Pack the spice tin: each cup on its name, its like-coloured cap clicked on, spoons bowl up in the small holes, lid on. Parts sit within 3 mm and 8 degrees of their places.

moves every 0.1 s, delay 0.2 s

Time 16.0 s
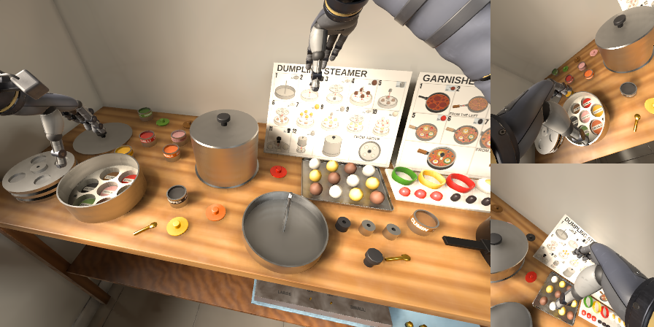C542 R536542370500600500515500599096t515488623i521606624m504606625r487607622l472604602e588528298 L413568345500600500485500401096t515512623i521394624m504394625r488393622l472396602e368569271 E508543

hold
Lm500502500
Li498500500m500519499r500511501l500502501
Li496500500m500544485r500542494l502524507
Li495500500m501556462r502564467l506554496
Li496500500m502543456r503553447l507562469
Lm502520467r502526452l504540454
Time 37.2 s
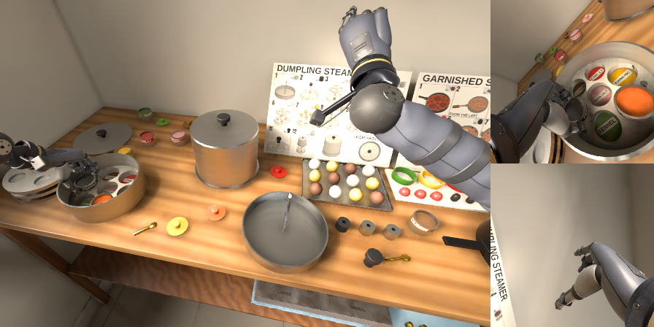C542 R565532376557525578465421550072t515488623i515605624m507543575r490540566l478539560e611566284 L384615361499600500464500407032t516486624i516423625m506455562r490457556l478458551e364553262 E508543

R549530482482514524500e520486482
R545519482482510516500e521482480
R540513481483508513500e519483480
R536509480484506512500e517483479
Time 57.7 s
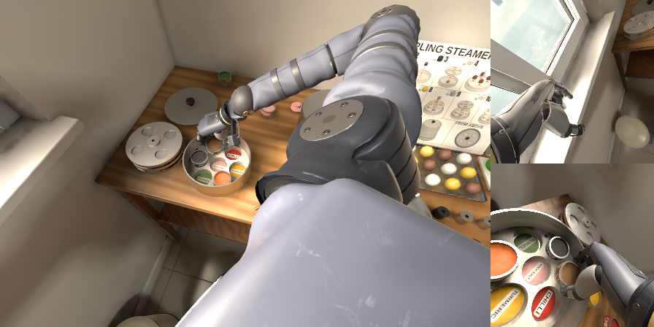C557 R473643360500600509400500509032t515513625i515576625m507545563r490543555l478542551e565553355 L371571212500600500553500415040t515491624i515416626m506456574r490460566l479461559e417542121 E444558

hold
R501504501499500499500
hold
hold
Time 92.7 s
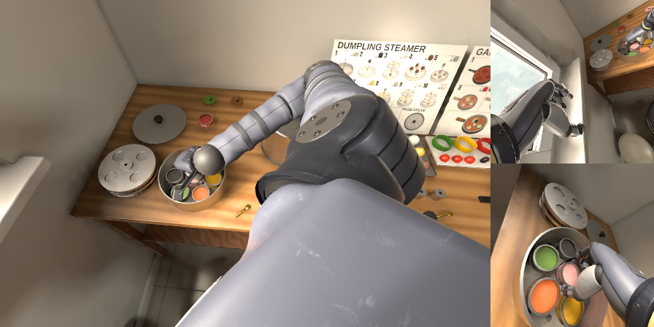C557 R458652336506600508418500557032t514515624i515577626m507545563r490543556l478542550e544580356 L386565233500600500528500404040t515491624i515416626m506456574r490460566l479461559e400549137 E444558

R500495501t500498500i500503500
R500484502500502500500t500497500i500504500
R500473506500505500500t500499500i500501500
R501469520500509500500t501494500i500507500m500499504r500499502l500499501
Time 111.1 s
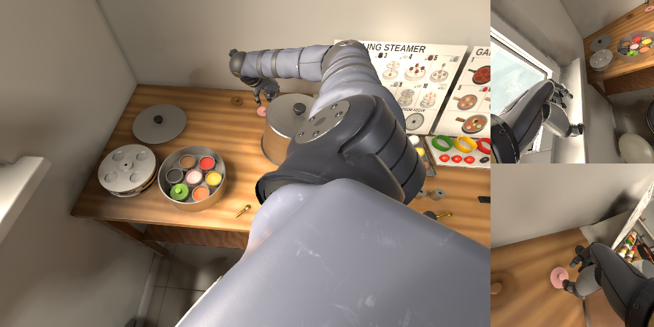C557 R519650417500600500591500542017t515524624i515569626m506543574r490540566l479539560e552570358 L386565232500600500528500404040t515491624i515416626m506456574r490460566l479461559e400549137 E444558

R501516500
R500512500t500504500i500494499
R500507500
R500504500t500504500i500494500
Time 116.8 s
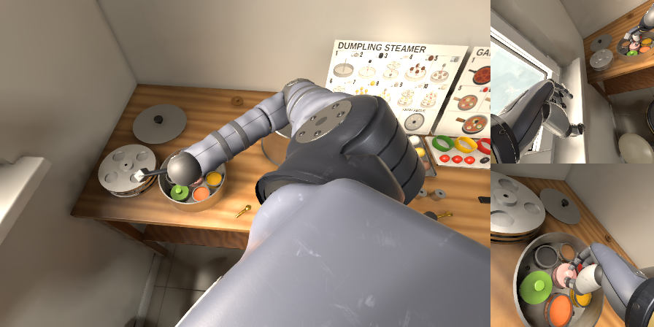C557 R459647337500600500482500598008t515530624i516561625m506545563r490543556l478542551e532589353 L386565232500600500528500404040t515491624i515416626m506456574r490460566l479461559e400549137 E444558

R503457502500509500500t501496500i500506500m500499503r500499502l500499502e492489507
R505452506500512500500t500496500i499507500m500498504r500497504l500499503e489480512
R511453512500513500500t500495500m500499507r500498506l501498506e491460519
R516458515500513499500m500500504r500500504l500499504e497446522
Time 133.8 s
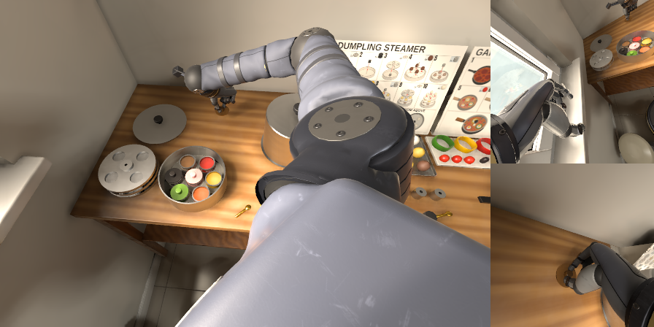C557 R476643401500600501554499584005t515532624i516559625m507545563r490542556l478542551e536566363 L386565232500600500528500404040t515491624i515416626m506456574r490460566l479461559e400549137 E444558

R477485454499494500500
R477485454499494500500
R477485453499494500500
R477485453499495499500
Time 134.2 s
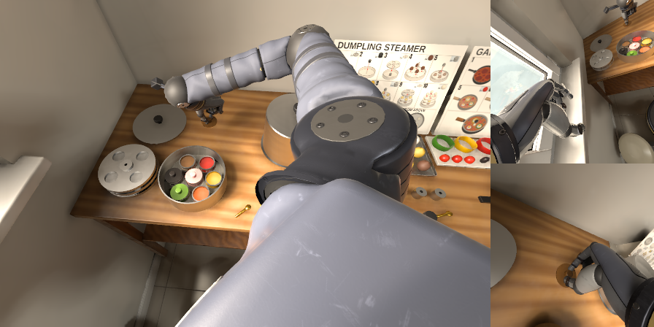C557 R466636381500600500546500589005t515532624i516559625m507545563r490542556l478542551e531565363 L386565233500600500528500404040t515491624i515416626m506456574r490460566l479461559e400549137 E444558

R477487453500495499500e473503499
R478493454500495500500
R480503458499495500500
R485517469499495500500
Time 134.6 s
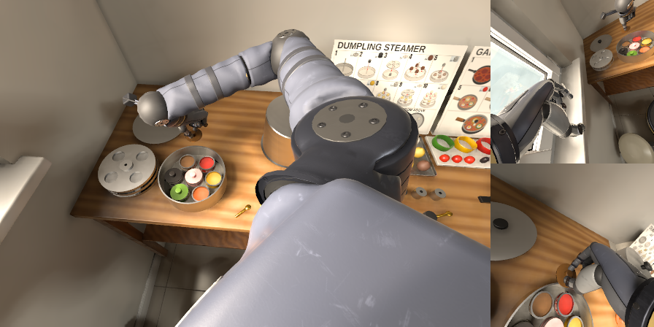C557 R457631363500600501540499592005t515532624i516559625m507545563r490542556l478542551e523567363 L386565233500600500528500404040t515491624i515416626m506456574r490460566l479461559e400549137 E444558

R491528481500496500500
R497529492500497500500
R499522498
R500511500
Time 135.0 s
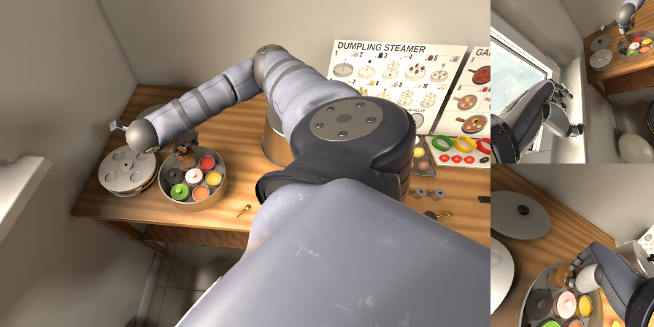C557 R452641351500600500534500594005t515532624i516559625m507545563r490542556l478542551e514575359 L386565233500600500528500404040t515491624i515416626m506456574r490460566l479461559e400549137 E444558

hold
R500500500
hold
hold
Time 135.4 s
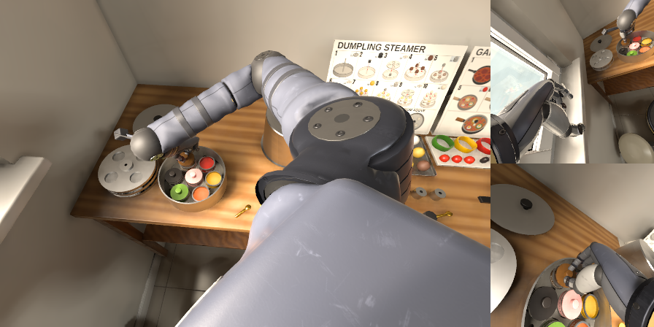C557 R451644351500600500533500594005t515532624i516559625m507545563r490542556l478542551e513576359 L386565232500600500528500404040t515491624i515416626m506456574r490460566l479461559e400549137 E444558

R501502501
R501505501
R501508500
R500510499
R500509500e497501499
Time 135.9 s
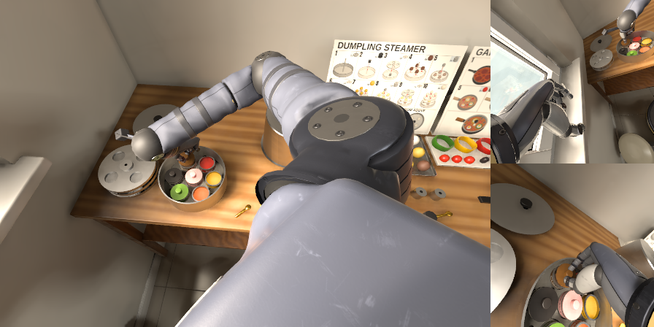C557 R452645351500600500533500594005t515532624i516559625m507545563r490542556l478542551e513577359 L386565232500600500528500404040t515491624i515416626m506456574r490460566l479461559e400549137 E444558

R500508500
R500507500
R500509500
hold
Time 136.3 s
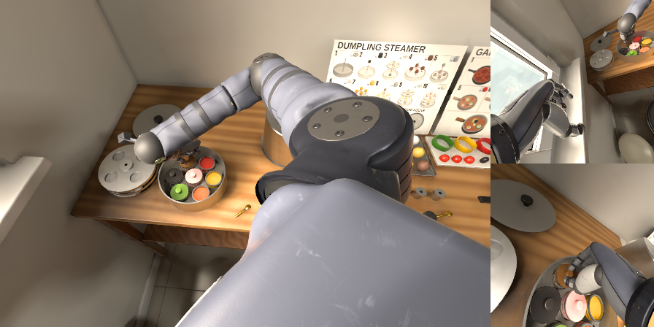C557 R451648352500600501533500594004t515532624i516559625m507545563r490542556l478542551e513577359 L385565233500600500528500404040t515491624i515416626m506456574r490460566l479461559e399549137 E444558

hold
R501503500t501513496i502487496 L500506509500498500500
R501499500t501505499i501496499 L502513516500496500500
R500497501t500499500i500501500 L504522525500494500500
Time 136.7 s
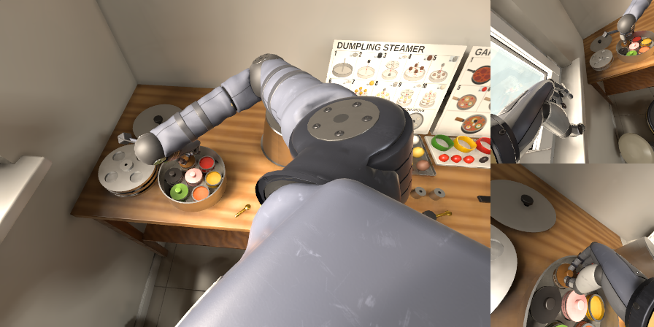C557 R451648352500600501533499594004t515532624i516559625m507545563r490542556l478542551e512577359 L385565233500600500528500404040t515491624i515416626m506456574r490460566l479461559e399550138 E444558

R500495500t500498500i500502500 L507527531500492500500
R500486500500497500500t500497500i500503500 L509531535500491500500
R500476499500493500500t500496500i500503500 L509533536500490500500
R497469496500488500500t500496500i499506500m500499505r500500503l501498503 L508533536500490500500
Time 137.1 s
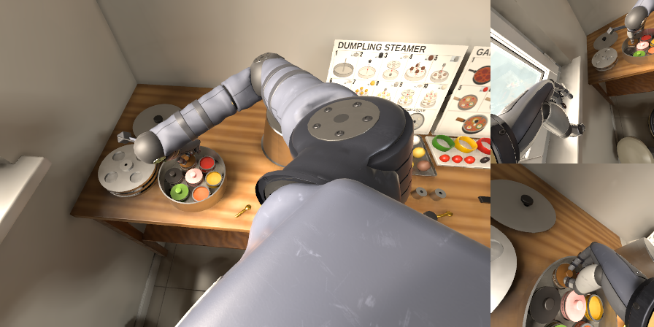C557 R452647351500600500533500594008t515530624i516561626m507545563r490542556l478542551e514576359 L388575244500600500538500407040t515491624i515416626m506456574r490460566l479461559e393555147 E444558

R494468492500484500500r500499504l500499503e503481507 L508533536500490500500
R489470486500481500500m500499508r500498507l500499504 L508533536500490501500
R485474481500481500500r500500504l500499502 L508533536500490501500
R482479477500481500500m499501504r500500504l501498504 L508533536501490501500
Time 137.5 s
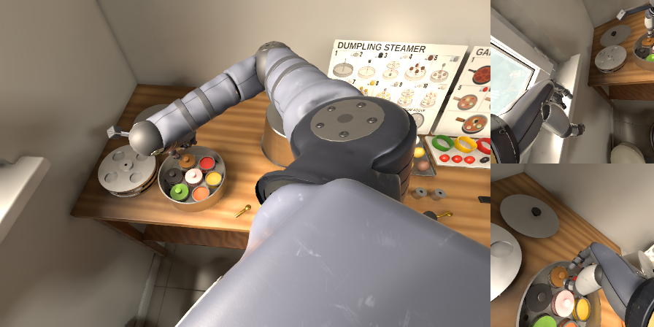C557 R450634349500600500514500599014t515526624i515567626m507544567r490542559l478541554e515569362 L392590259501600499551499414040t515491624i515416626m506456574r490460566l479461559e386565165 E444558

R480483475500481500500m499500502r500500502 L508533536501490500500
R479488474500481500500m500500502r500500502l501499504 L508532534500491500500e501520540
R478491473500481500500m500500502r500500502l501500502 L508530532500491500500e503517537
R478494472499481500500m500500502r500500502 L506523525500493501500
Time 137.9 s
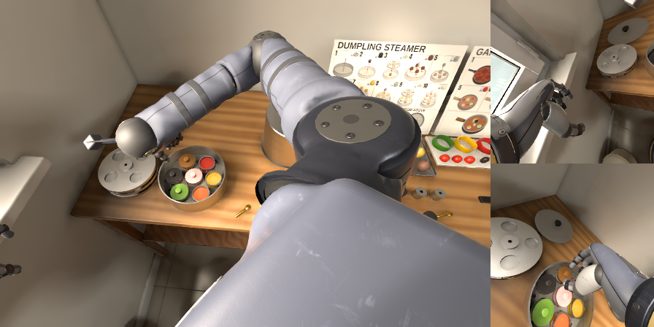C557 R443626340500600500489500599015t515526624i515568626m506544571r490541564l478539557e511567361 L395602273500600500562500421040t515491624i515416626m506456574r490460566l479461559e385573178 E444558

R477496471499481500500l500500501 L504516517500495501500
R477498471500481500500r500499501e479497494 L502508508
R477499471500481500500e479495494 L501502502
R477499471500481500500
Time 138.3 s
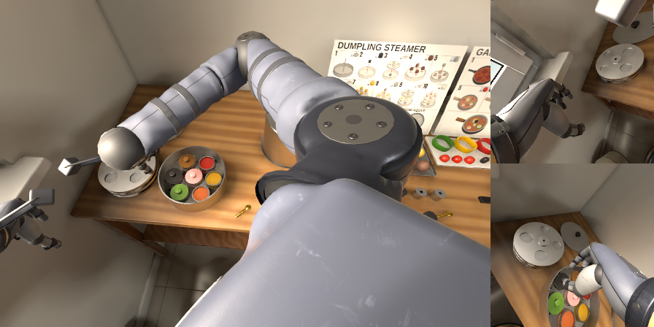C557 R432623327500600500458500591014t515526624i515568626m506543573r490541566l479539560e500566358 L398613285500600499570499429040t515491624i515416626m506456574r490460566l479461559e387580192 E444558

R478500471500481500500
R478500472500481501500
R478500472499481501500
R477500472499481500500e482497491
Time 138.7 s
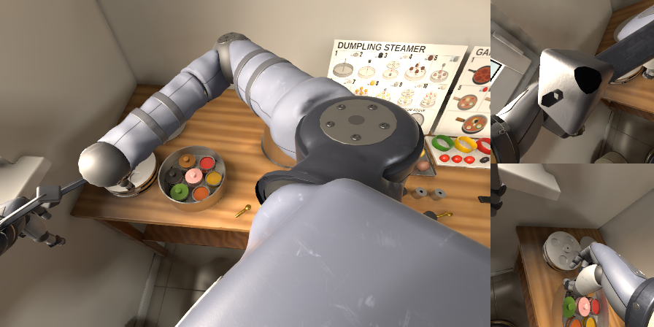C557 R422623315501600501434500575014t515526624i515568626m506543574r490540566l478539560e491565355 L398613285500600499570500429040t515491624i515416626m506456574r490460566l479461559e387579192 E444558

R477500471500481500500e482497491
R477501471500481501500e482497490
R478503472500481501500
R478503473499481500500
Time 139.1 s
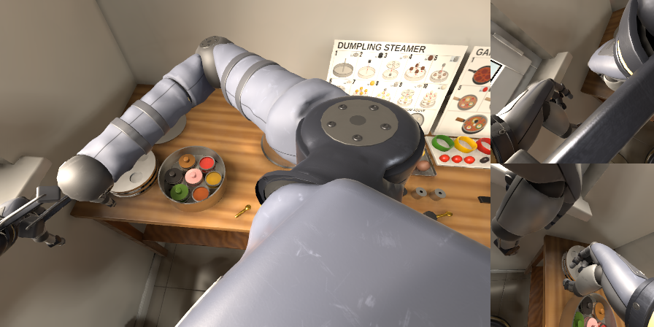C557 R412623302501600501415500553014t515526624i515568626m506543574r490540566l478539560e483564351 L398613285500600499570500429040t515491624i515416626m506456574r490460566l479461559e387580192 E444558

R480503475499482500500
R484504480500486501500
R490506487500491501500 L500500500
R495504492499495500500
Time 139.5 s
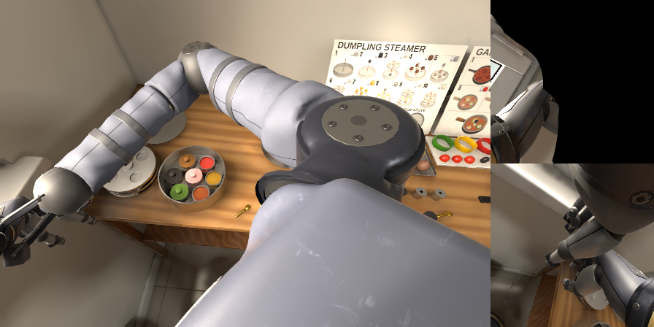C557 R403624291501600500404501528014t515526624i515568626m506543574r490540566l478539560e477565346 L397613285500600499570500429040t515491624i515416625m506456574r490460566l479461559e387579192 E444558

Ri500502500 Li502503500
Li502504500
Li502505500
hold
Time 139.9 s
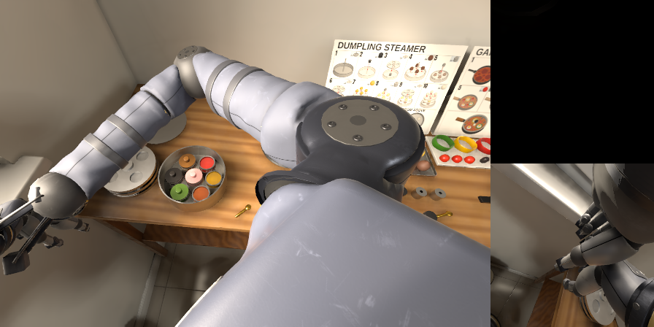C557 R401625289499600499403500523014t515526624i515566625m506543574r490540566l478539560e477566346 L397614284500600499571500430041t515491624i514413625m506457574r490460566l479461559e387579192 E444558

Ri501503500 Li502506500 B500500494
B500500484
Li503507500 B500500472
R501500500 Li503507501 B500500462
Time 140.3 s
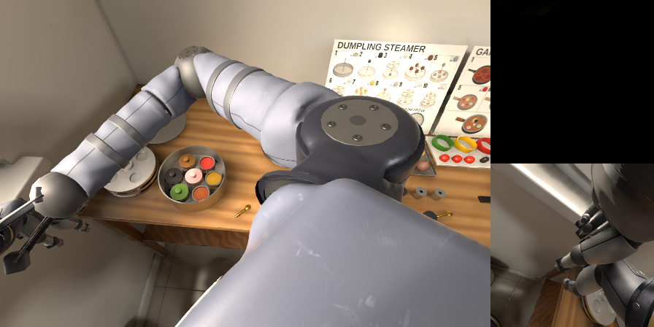C557 R401625289499600499403499523014t515526624i515566625m506543574r490540566l478539560e478566347 L397614284500600499571500430041t515491624i514413625m506457574r490460566l479461559e387579193 E444558

Ri500504500 L506499505i503508501 B500500452
Ri500504501 B500500443
R500500499 Li503509500 B500500435
R500500499i499505501 Lm499499500 B500500429
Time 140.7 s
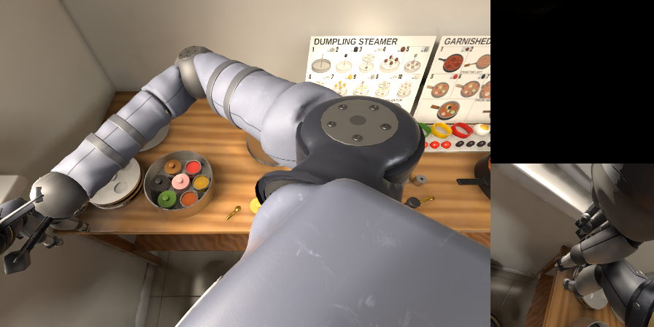C557 R401626289499600499403500523014t515526624i516566625m506543574r490540566l478539560e477566346 L397614284500600499571500430041t515491624i514413625m506457574r490460566l479461559e387580192 E444558

Li503510500 B500500425
B500500422
R500500499 L505498503 B500500420
Li502510500m500499501 B500500421
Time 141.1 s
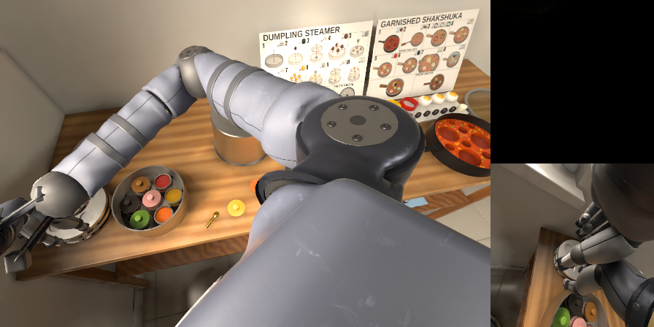C557 R401626289499600499403500523014t515526624i515568626m506543574r490540566l478539560e477566346 L397614285500600499571500430041t515491624i515414625m506457574r490460566l479461559e387580192 E444558

B500500423
Li502511500 B500500427
Lm501499501 B500500432
Ri500504500 B500500439
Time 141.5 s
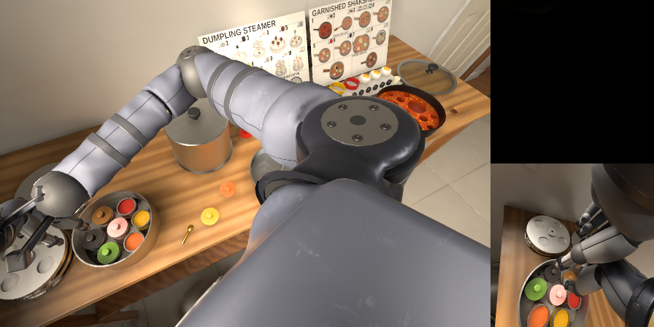C557 R401626289499600498403500523014t515526624i515568626m506543574r490540566l478539560e481566347 L397613285500600499571500430041t515491624i515414625m506456574r490460566l479461559e386580195 E444558

Li502512500 B500500448
R499500497 B500500457
L504499501 B500500467
B500500478
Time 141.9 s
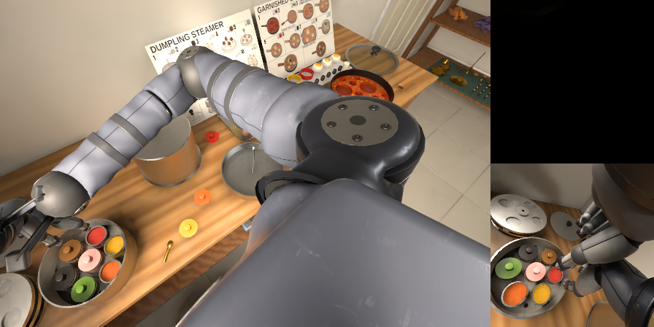C557 R401626289499600498403500523014t515526624i515567625m506543574r490540566l478539560e477566346 L397613285499600499571500430041t515491624i515414625m507456575r490460566l479461559e387580192 E444558

L504499501m499500500 B500500490
R498500497502499499500 L504499500i503512499
hold
Ri500505500
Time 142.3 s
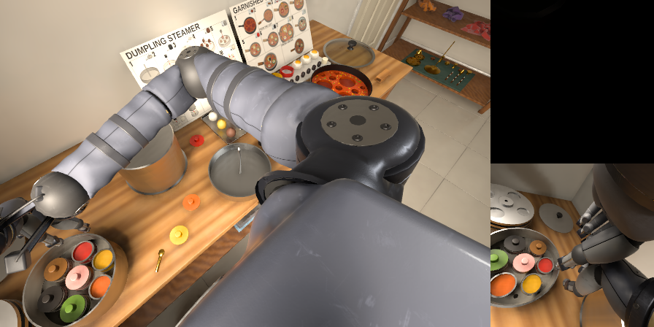C557 R401626289499600499403499523014t515526624i515567625m506543574r490540566l478539560e477566346 L396613284499600499571500430040t515491624i515415626m506456574r490460566l479461559e387579192 E444558

hold
Li502512500
hold
hold
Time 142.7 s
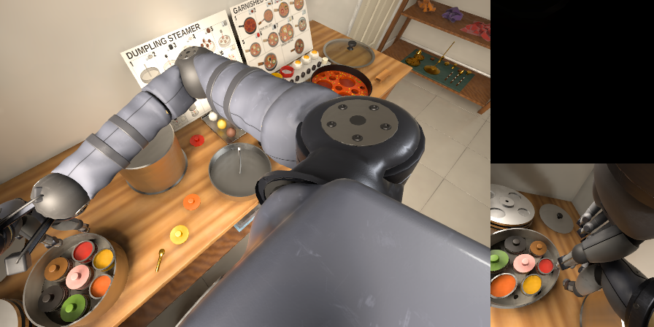C557 R401626289499600499403499522014t515526624i515567625m506543574r490540566l478539560e477566346 L396613284499600499571500430040t515491624i515415625m506457574r490460566l479461559e387579192 E444558

hold
R500500500500500500500i500506501 L500500500500500500500m500499501 E503500
Li503513499 E521503
Li502511499 E551508
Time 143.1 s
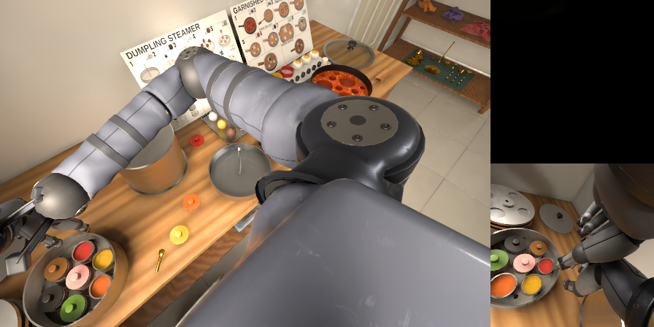C557 R401626289499600499403499522014t515526624i515567625m506543574r490540566l478539560e477566346 L396613284499600499571500430040t515490624i515415625m506457574r490460566l479461559e387579192 E444558

E586513
Ri499502500 Li501508499m500500499 E615517
Li501507500 E632519
Lm500501499 E634520
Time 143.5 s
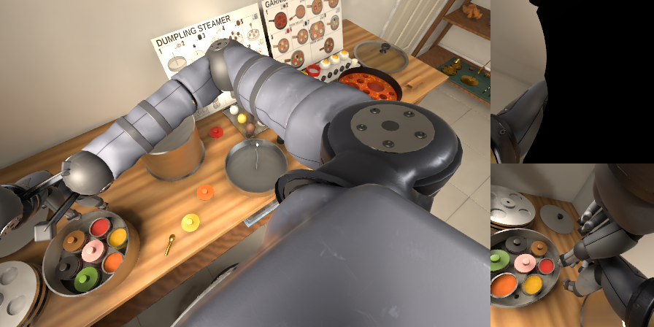C559 R416625310498600499410498544016t515526624i515570626m506543574r490540566l478539560e504566349 L410613307499600500554500416038t515490624i516419625m506456575r490460566l479461559e380579219 E457560

Ri500501500 Li501506500 E622518
Li501506500 E596514
Li501505500 E560509
Ri500501500
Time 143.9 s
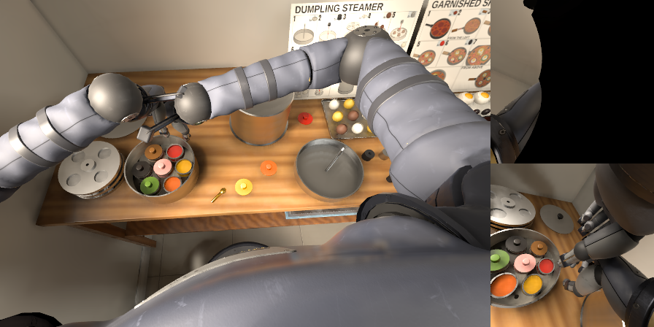C564 R469624344498600501447498585015t515526624i515569626m506543574r490540566l478539560e563564331 L462612345499600500502500400038t515490624i516419626m506456574r490460566l479461559e390578285 E489565

Li501504499
Ri499500499 Li500504499m501500500
hold
Li500503500
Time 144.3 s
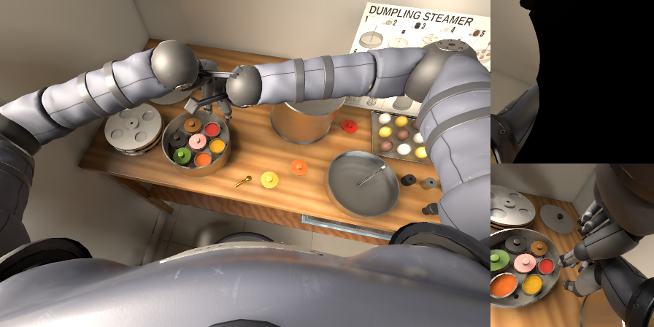C565 R485624348498600501460498592015t515526624i515569626m506543574r490540566l478539560e577564320 L478611349499600500486500401038t515490624i516418625m506457574r490460566l479461559e399577302 E498566

hold
R501500500t500498500i500503501 L500500499
R506502495499501499500i500504501 L494502504500499500500i501503500
R512505489498501499500 L486504512500497500500
R520510480498501499500i500501500 L474506523500495500500i500499500m499500500
R525513471i500499500 L466508530500493500500i499497500
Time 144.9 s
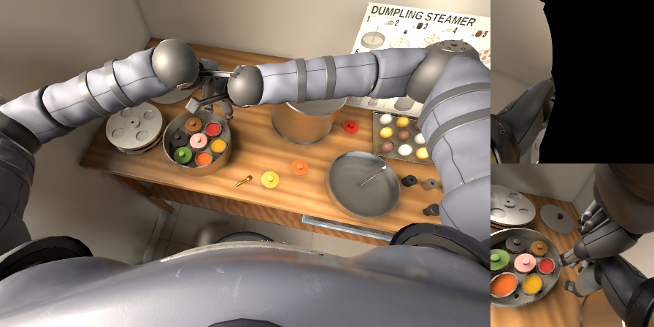C565 R487624346499600500460499592017t515524624i515570626m506543574r490540566l478539560e579565319 L477612351499600500487500401038t515490624i516420625m507456574r490460566l479461559e397577301 E498566

R529515467e527508487 L461509534500492500500i499496500
R531516466e527508485 L460509535500492499500
R531516465500501499500i500499500e526509484 L460509536500492499500
R531516465e526510482 L460510536500492500500
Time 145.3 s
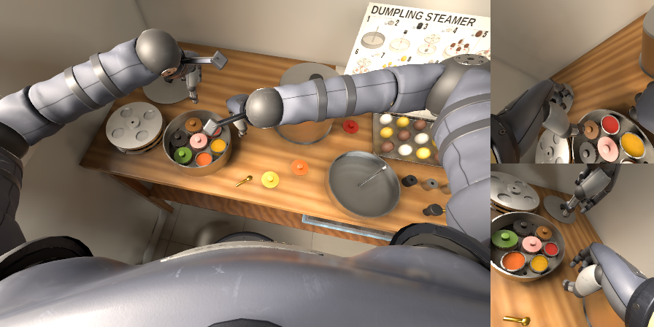C565 R498630334499600499461500592018t515524624i515570626m506543574r490540566l478539560e590568314 L462615364499600500498500400039t515490624i515417625m506457574r490460566l479461559e392576297 E498566

R530516466e526510480 L460509536501492500500
R530516466e525509479 L461509535501492500500
R526515470 L461509534501492500500
R521515476500500499500 L463509533501492500500
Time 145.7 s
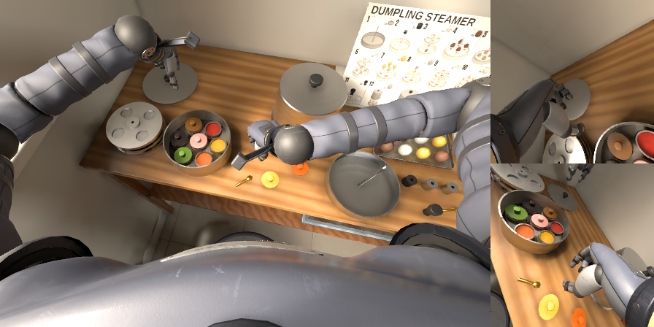C565 R511637319500600500462500592017t515524624i515570626m506543574r490540566l478539560e601572305 L445620380500600499509499400039t515490624i515416625m506457574r490460566l479461559e391575297 E498566

R513515485 L470507527501493500500
R506514494 L479505519500495500500
R501509499 L489503510
hold
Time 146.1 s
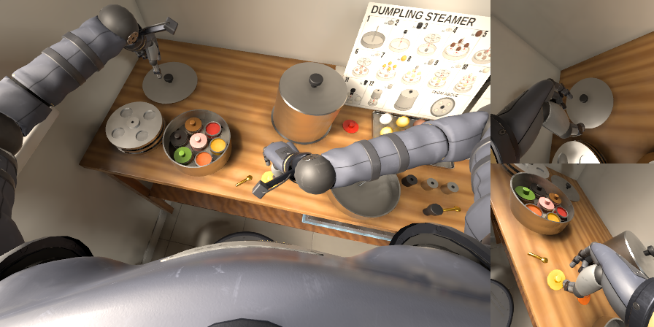C565 R518643310501600500462500592017t515524624i515570626m506543574r490540566l478539560e606576300 L431623393501600500520500402039t515490624i515416625m506457574r490460566l479461559e394574299 E498566

hold
hold
R500506500
R500513500
